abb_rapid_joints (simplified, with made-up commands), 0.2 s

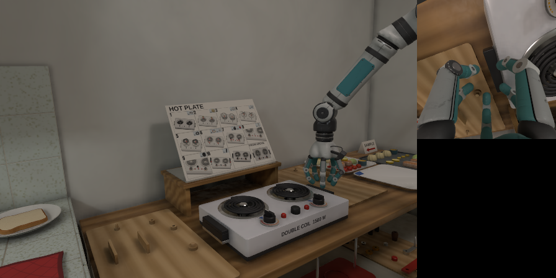R joints -27 29 112 1 39 6, 500 226 93, 0 1 -100, 94 33 0, 55, tips 0 -35 147, 42 -14 147, 21 29 146, -21 29 146, -34 -11 147. Torso joints 694. Base. Camera -169 1054 446, 87 -46 -18, -48 -88 -5
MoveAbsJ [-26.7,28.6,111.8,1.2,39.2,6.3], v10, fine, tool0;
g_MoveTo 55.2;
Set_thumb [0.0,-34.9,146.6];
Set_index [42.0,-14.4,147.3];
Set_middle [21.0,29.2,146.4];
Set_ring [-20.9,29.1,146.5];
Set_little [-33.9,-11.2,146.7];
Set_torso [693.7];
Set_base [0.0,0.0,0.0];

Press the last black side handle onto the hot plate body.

MoveAbsJ [-27.0,28.9,111.8,0.1,39.0,7.5], v30, fine, tool0;
g_MoveTo 46.8;
Set_thumb [0.0,-30.9,146.6];
Set_index [41.3,-13.9,147.1];
Set_middle [18.3,25.7,146.3];
Set_ring [-18.2,25.4,146.4];
Set_little [-29.4,-9.9,146.6];
Set_base [0.1,-0.1,0.0];
